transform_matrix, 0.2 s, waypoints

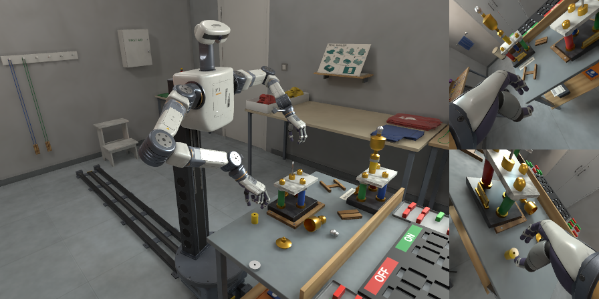R 414 -212 92, 0 0 -100, 96 28 0, 41, tips 15 19 124, 23 75 125, 7 75 125, -10 40 66, -21 39 59. L 401 300 202, 0 0 -100, -97 26 0, 35, tips 15 -22 124, 24 -72 125, 6 -72 126, -10 -40 66, -21 -39 60. Base. Camera 870 -1145 775, -50 78 -38, 85 53 -3
right matrix: -0.280 0.960 -0.002 0.414 0.960 0.280 0.003 -0.212 0.004 -0.001 -1.000 0.092; gripper: 0.041; thumb: 0.015 0.019 0.124; index: 0.023 0.075 0.125; middle: 0.007 0.075 0.125; ring: -0.010 0.040 0.066; little: -0.021 0.039 0.059
left matrix: -0.262 -0.965 0.004 0.401 -0.965 0.262 -0.001 0.300 0.000 -0.004 -1.000 0.202; gripper: 0.035; thumb: 0.015 -0.022 0.124; index: 0.024 -0.072 0.125; middle: 0.006 -0.072 0.126; ring: -0.010 -0.040 0.066; little: -0.021 -0.039 0.060
base: 0.000 0.000 0.000

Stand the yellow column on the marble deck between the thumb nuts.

right matrix: -0.279 0.960 -0.001 0.412 0.960 0.279 0.004 -0.216 0.004 0.001 -1.000 0.073; gripper: 0.042; ring: -0.009 0.040 0.065
left matrix: -0.267 -0.964 0.005 0.402 -0.964 0.267 -0.002 0.299 0.000 -0.006 -1.000 0.201; gripper: 0.036; thumb: 0.015 -0.021 0.124; middle: 0.006 -0.072 0.125; little: -0.021 -0.039 0.059
